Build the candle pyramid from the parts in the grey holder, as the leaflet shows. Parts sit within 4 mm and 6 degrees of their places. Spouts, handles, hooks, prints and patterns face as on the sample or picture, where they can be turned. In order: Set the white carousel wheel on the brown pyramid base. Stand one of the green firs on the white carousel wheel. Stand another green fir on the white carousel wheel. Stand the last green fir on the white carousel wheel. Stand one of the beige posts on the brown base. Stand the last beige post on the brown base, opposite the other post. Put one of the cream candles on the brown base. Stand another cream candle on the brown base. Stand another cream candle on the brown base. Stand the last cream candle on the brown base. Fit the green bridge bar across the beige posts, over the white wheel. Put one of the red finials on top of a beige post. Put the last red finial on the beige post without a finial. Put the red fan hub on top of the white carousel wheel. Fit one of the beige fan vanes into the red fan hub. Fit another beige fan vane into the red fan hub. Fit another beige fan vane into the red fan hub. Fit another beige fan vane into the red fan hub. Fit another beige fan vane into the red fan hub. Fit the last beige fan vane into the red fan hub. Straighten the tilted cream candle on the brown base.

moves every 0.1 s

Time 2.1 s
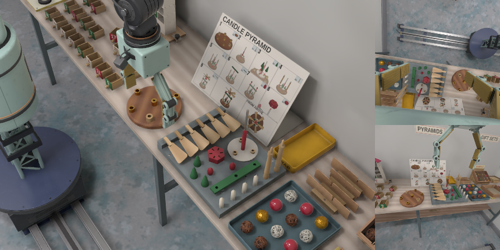C549 R476741477500600500440500580176e394594535

hold
B500497505
B500488518
B499477536
B499466552
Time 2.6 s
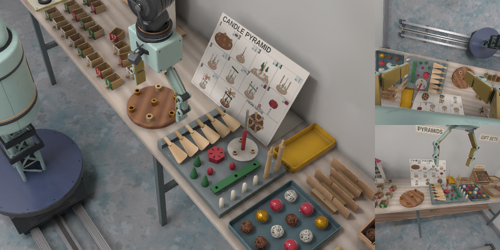C549 R486741483501600500435500576176e399593535

B498459563
B495456568
B493457567
B492462559
B492470548
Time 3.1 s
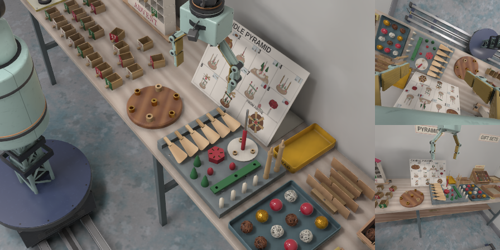C549 R515741505499600499420500561176e420594539

B494481532
B498492514
hold
hold
hold
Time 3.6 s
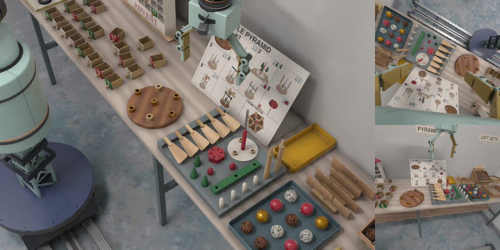C549 R521741512500600500417500556176e425594540

hold
hold
R508498496500500500460
R518498492500500500460
R533508485500500500460
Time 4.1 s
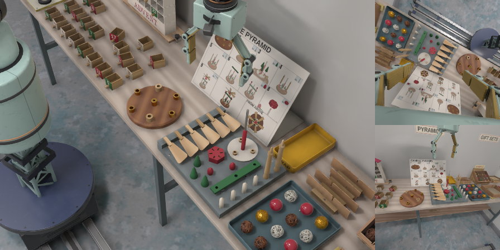C549 R526740509500600500417500556159e427595539

R544521480500499500460
R548535478500499500460
R545543479500499499460
R535549483499499498460
R525550488499499498460
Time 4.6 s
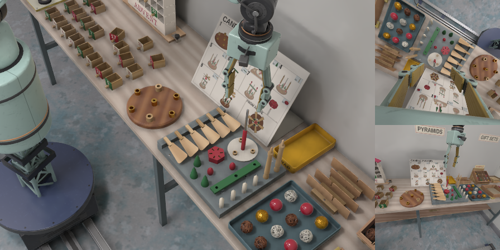C549 R547760500498600501416498554087e449616531

R513541494499500498460
R506527497499500497460
R500513499499500497465
R500504500
hold
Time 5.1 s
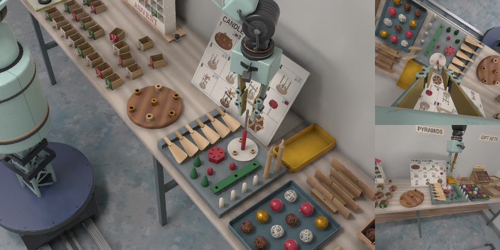C549 R549770499500600500416500554030e454623529

hold
hold
R500504500e500504500
R500510500e500510500
R500518500e500518500
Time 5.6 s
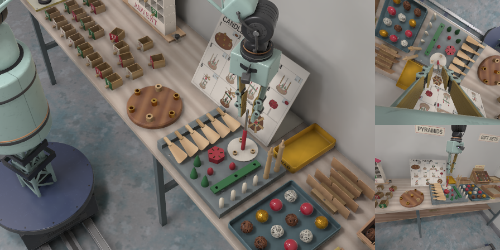C549 R550773499500600500416500554030e454624529

R500523500e501523500
R500528500e502525499
R500527500e502524499
R500523500e500522500
R500521500e500522500
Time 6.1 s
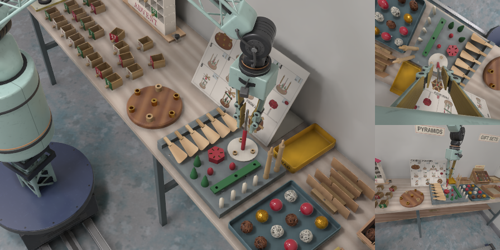C549 R549786499500600500416500554030e455636528

R500521500e500522500
R500522500e500522500
R499521500e500522500
R500522500e500522500
R500522500e500522500
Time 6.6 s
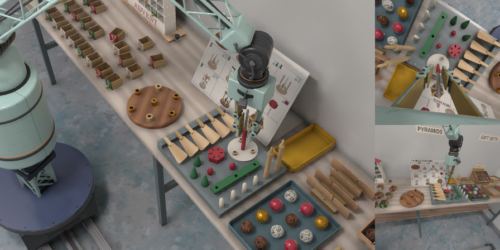C549 R549798499500600500416500554030e455648529

R500521500e500522500
R500517500e498520500
R500511500e498515500
hold
hold
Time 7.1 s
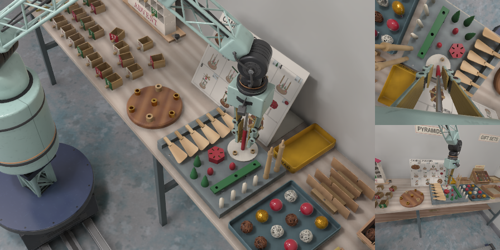C549 R549804499500600500416500554030e454656529

hold
hold
R500501500
hold
R499500501
R498500502
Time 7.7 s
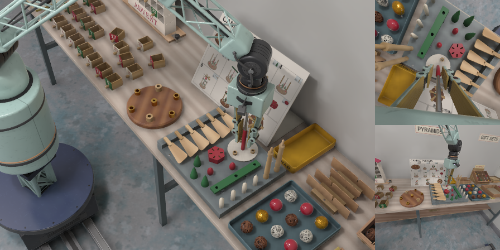C549 R549804499500600500416500554030e454656529

hold
hold
hold
R500501500500500500470
hold
hold
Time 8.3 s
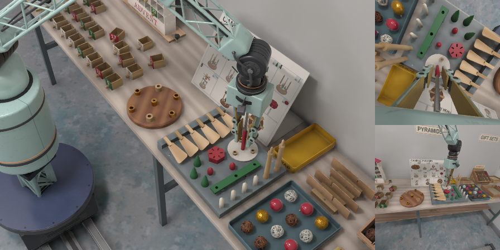C549 R549804499500600500416500554030e454656529

hold
hold
hold
hold
hold
R500491500
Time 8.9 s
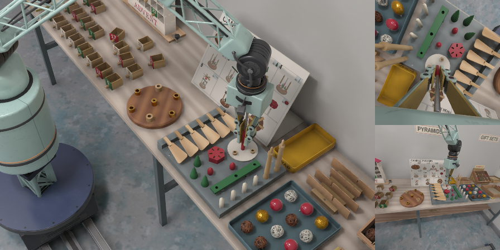C549 R549804499500600500416500554012e454656529

R500482500
R497473502
R492471506
R477470516500499501500
R464472526500498501500
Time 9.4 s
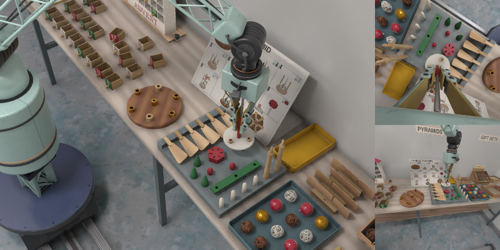C549 R543790504501600500415501553012e446647532

R455476533500496501500
R451481536501495501500
R450487537501494502500
R449490537501494503500
R449494538501494503500
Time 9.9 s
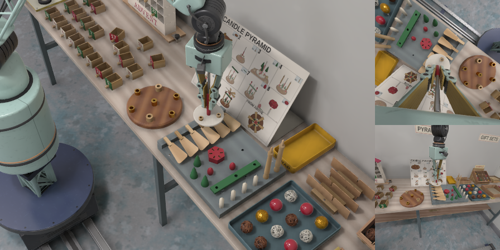C549 R517782522502600499411503545012e425627544

R448496538501494503500
R448498538502494503500
R449499538502494503500
R449503537501494502500
R449505537501494502500
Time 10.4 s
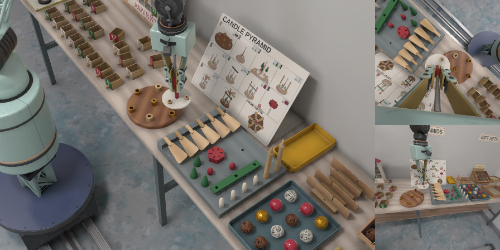C549 R493782540502600499407502537012e407615554

R450510536501495502500
R453514534
R465519526
R478521516
R491518507
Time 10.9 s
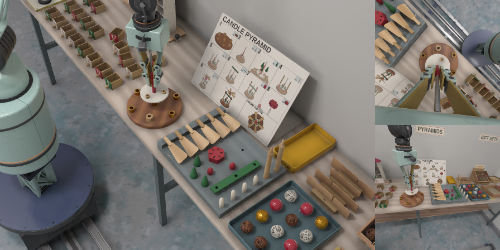C549 R471791555501600499405501532012e399611561

R498513502
R500506500501499501500
R501504500
R500501500500500500500
hold
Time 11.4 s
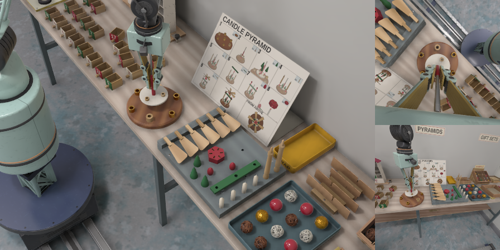C549 R471793555500600500405500532012e403613560

R500500500
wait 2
R500501500
R500502500
R500503500
R499503500
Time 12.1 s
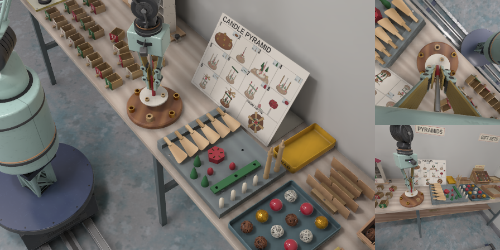C549 R472794555500600500405500532012e404613560

R500504500
R500503500
R500504500
R500504500
R500505500
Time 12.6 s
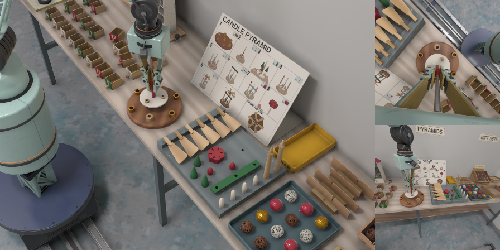C549 R471796555500600500405500532012e405614560

R500505500
R500505500
R500505500
R500505500
R500505500
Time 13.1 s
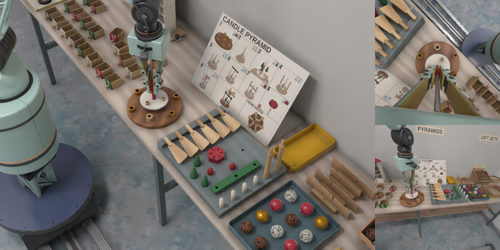C549 R471799555500600500405500532012e408615560

hold
hold
R500501500500500500513
hold
hold
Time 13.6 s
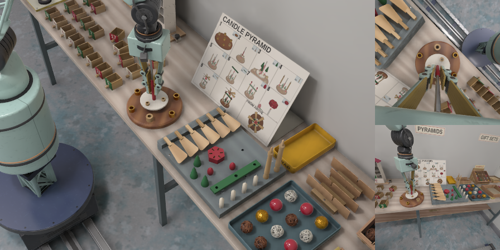C549 R472800555500600500405500532024e408615560

hold
hold
hold
R500489500500500500504
R499475498
R498458494500499500500
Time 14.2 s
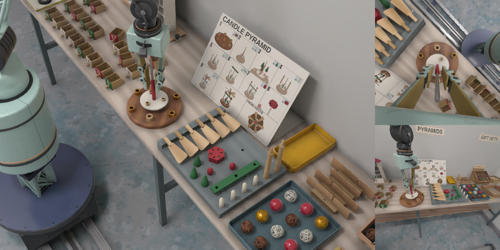C549 R471793554500600500405500532029e404613560

R497449487500497500500
R495445477500494500500
R493449466500492501500
R495459454500490501500
R496470445500489501500
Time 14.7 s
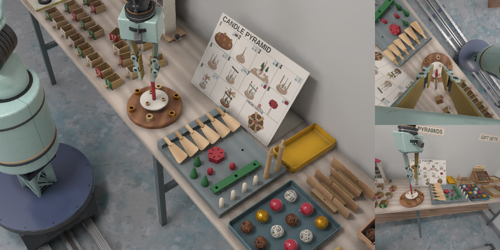C549 R469768538501600501402501519029e382605557

R499483439499489501500
R504493436498489501500
R511504437498489501500
R517512439498488501500
R524518442497488501500
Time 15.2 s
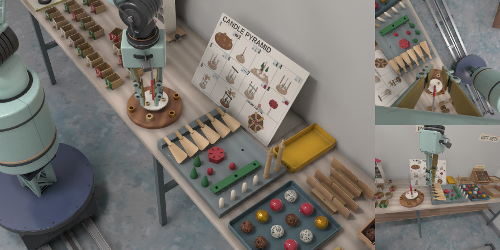C549 R474767506500600503400500498029e387608543

R528522445497489500500
R533527450497489500500
R537531454497489499500
R541534460497489499500
R541536464497490498500
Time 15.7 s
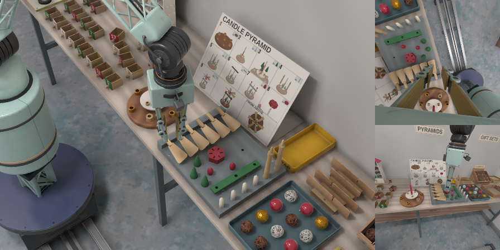C549 R490780485498600502402499481029e410622526

R541541468498493498500
R538544473498496498500
R529546481
R518544490
R508538495
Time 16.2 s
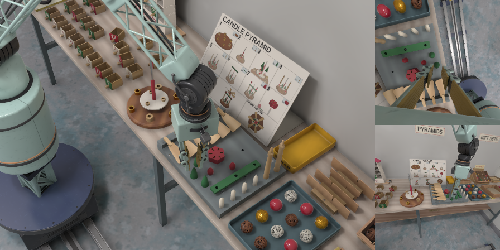C549 R507804473498600502404499474029e430639514

R503531499
R500521500
R500513501
R500506500
hold
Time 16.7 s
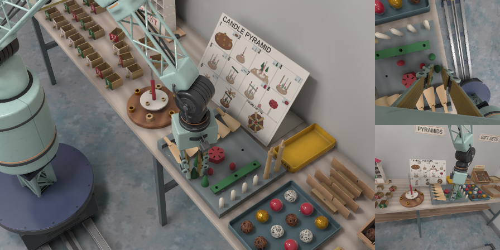C549 R507812473500600500404500474029e434643512

hold
hold
R500500500500500500470
hold
hold
hold
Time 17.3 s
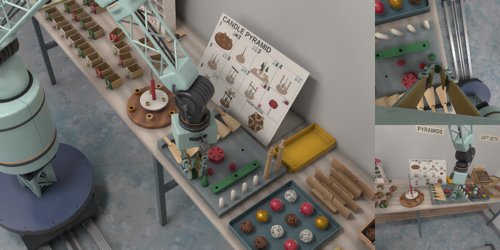C549 R507812472500600500404500474020e434643512

hold
hold
R500491500
R499480502
R495467509500501500500
R490462519500503500500
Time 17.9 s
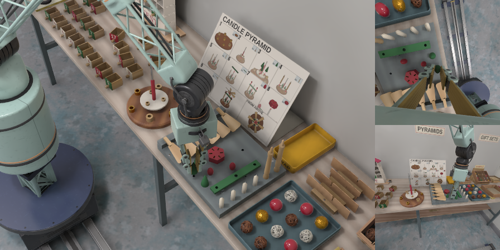C549 R506804474501600500403501474019e430639515

R482462533500507501500
R477467543500510501500
R473476551501512501500
R471483554502513502500
R470490556502514502500
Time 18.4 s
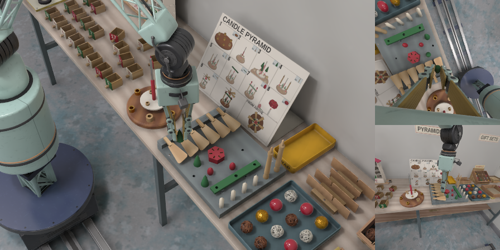C549 R494789496502600498400502492019e415623531

R470494556502514502500
R469497556502514501500
R469500556502514501500
R469504556502514501500
R470508556503513502500
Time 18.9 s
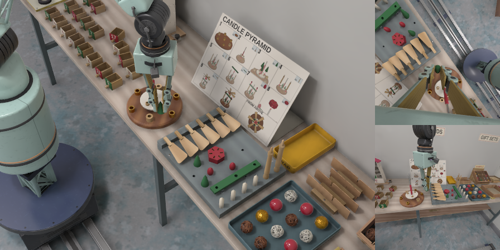C549 R478788525502600498402502518019e402614547

R471513555503511502500
R473518551503507502500
R480522538502503501500
R487522523
R494518511
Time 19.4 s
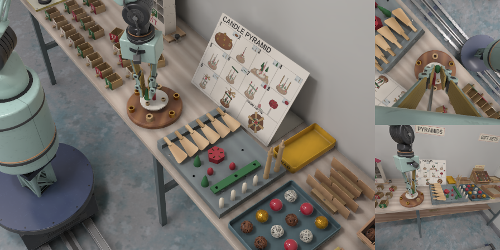C549 R466797547501600498404501528019e402613557

R498513504
R500507500
R501504499
hold
hold
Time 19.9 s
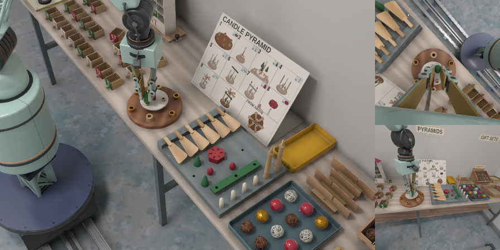C549 R466801548500600500404500528019e406615556

hold
hold
R499501501
R498502501
R499503501
R500503500
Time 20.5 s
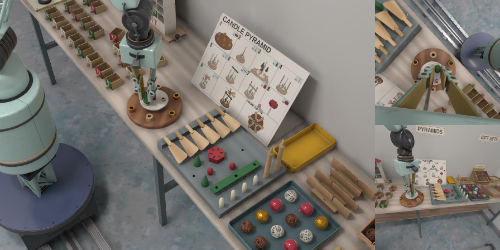C549 R465801548500600500404500528019e406615556

R500503500
R500503500
R500503500
R500503500
R500503500
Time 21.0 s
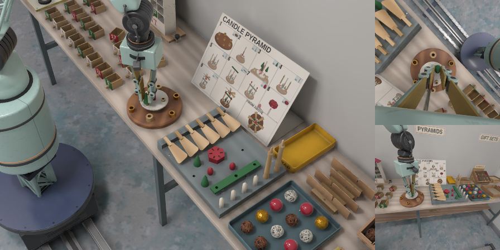C549 R465803548500600500404500528019e408616556

R500503500
hold
hold
hold
R500500500500501500510
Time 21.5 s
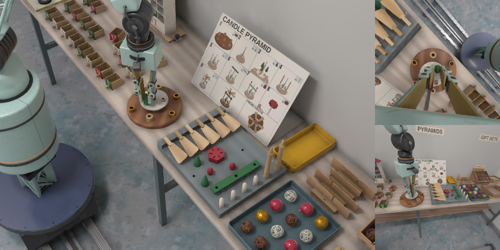C549 R465804548500600500404500528019e408616556

hold
hold
hold
hold
hold
R500489500
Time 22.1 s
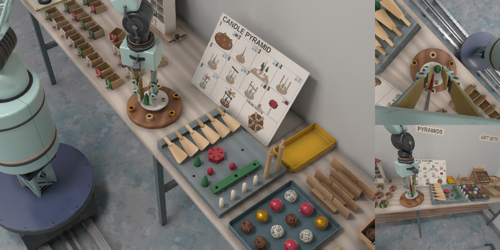C549 R465804548500600500404500529030e408616556

R501475498500499500500
R505459492500497500500
R512452483500494500500
R520456471500489501500
R528466460500485501500
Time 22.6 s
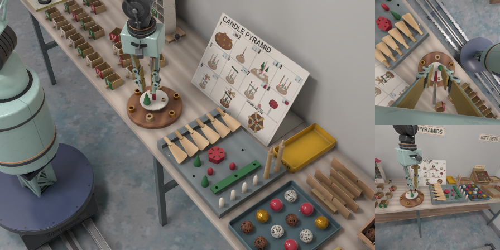C549 R468786543501600500403501523030e394610555

R535483451500483501500
R536495447500483500500
R538508446499483500500
R537514447498483499500
R536521448498483499500
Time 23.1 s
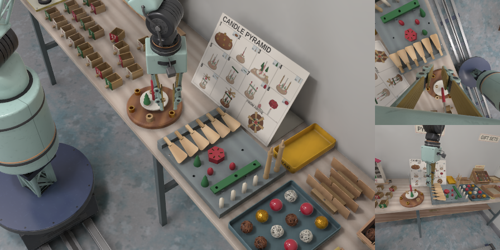C549 R487781518499600502400499493029e407617542

R535526449498483499500
R534531451498483498500
R532534453498484498500
R529539457498489498500
R526542463498493498500
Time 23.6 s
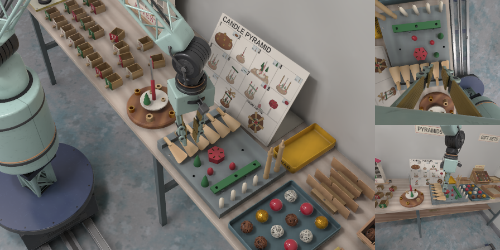C549 R505797491498600502407499463029e427633525

R517537476
R509529487
R503521496
R501515499
hold
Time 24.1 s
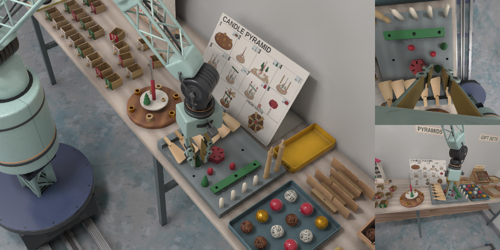C549 R510811485499600501408500461029e436642519

R500502500
hold
hold
R500500500500500500470
hold
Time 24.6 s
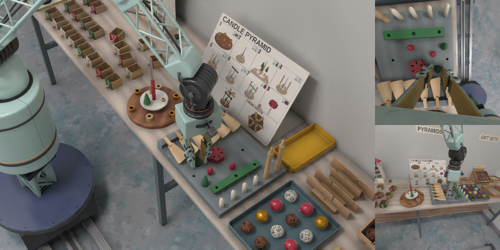C549 R510812485500600500408500461029e436642519

hold
hold
hold
hold
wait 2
R500490500
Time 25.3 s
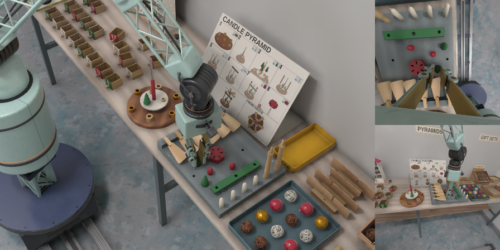C549 R510812485500600500408500461020e436642519

R499478503
R494463512
R488456522500499500500
R482450533
R479451540500498501500
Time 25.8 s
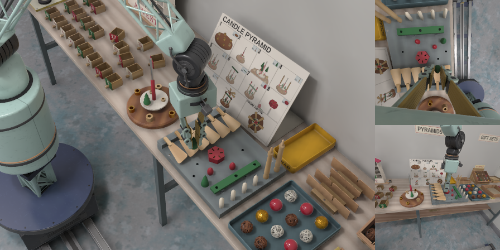C549 R506793493502600499408501460020e424630528

R477454545501497502500
R476457546501496502500
R474459548502496502500
R474461550502497502500
R473463551502497502500
